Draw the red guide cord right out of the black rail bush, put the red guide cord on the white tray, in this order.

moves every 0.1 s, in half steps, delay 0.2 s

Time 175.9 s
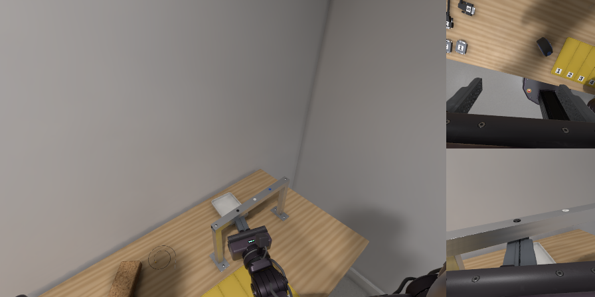C533 R504628355470497595596501530000e596613286 L445584257500600500568500573110e470495189

hold
hold
hold
hold
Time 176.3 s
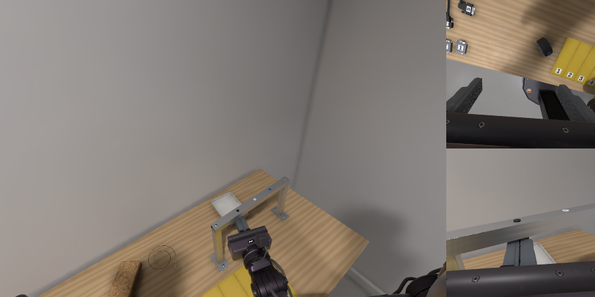C533 R504628355470496595596501530000e596613286 L445584257500600500568500573110e470495189

hold
hold
hold
hold
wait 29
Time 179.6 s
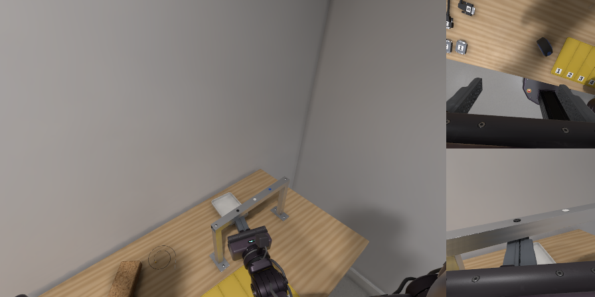C533 R504628355470496595596501530000e596613286 L445584257500600500568500573110e470495189

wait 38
R504508501
hold
hold
hold
hold
hold
hold
hold
hold
hold
R504510501
hold
hold
hold
hold
hold
hold
hold
hold
hold
hold
hold
hold
hold
hold
hold
hold
hold
hold
hold
hold
hold
R504512501
hold
hold
hold
hold
hold
hold
hold
hold
hold
hold
hold
hold
hold
hold
hold
hold
hold
hold
hold
hold
hold
hold
R504514501
hold
hold
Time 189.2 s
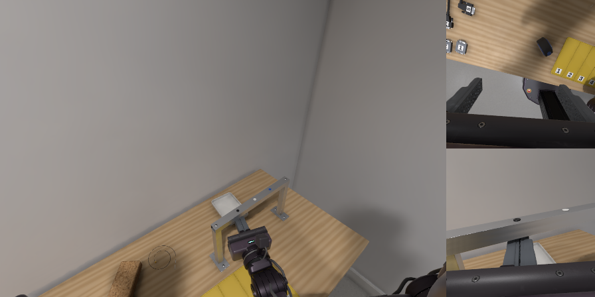C533 R504628355470496595596501530000e596613286 L445584257500600500568500573110e470495189

hold
hold
hold
hold
